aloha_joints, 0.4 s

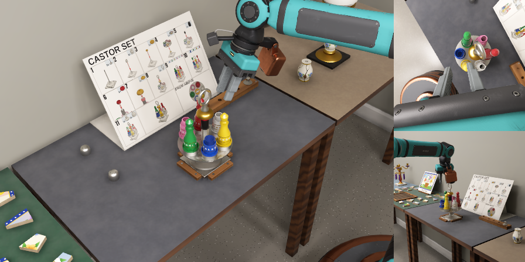R joints -32 -8 102 19 75 118, 501 353 279, 0 37 -93, 100 0 0, 30. Camera -358 830 1009, 68 -31 -66, -43 -90 -2
[-0.551, -0.134, 1.781, 0.331, 1.302, 2.066, 0.28]

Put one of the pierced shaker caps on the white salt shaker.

[-0.605, 0.076, 1.545, 0.380, 1.531, 1.544, 0.47]
